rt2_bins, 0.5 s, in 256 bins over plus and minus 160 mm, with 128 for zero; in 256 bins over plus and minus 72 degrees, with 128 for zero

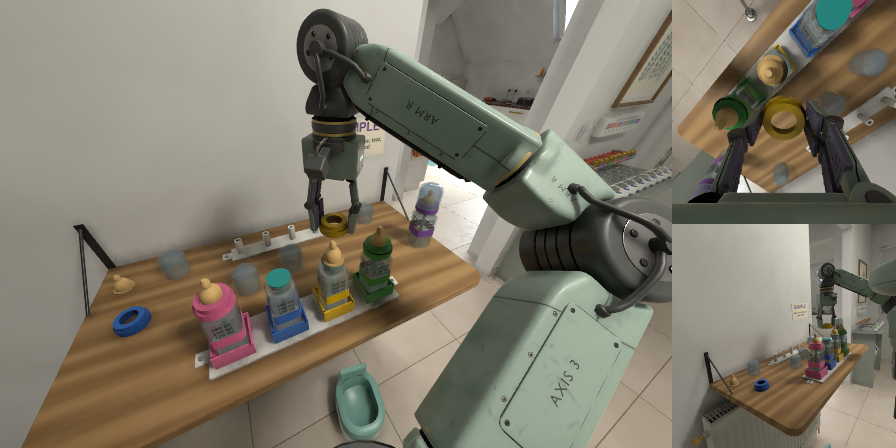R 567 128 178, 0 1 -100, 2 100 1, 54. Base. Camera 241 25 406, 79 24 -57, 29 -96 0

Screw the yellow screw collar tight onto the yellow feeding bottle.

0 94 119 149 128 127 208 145 128 128 128
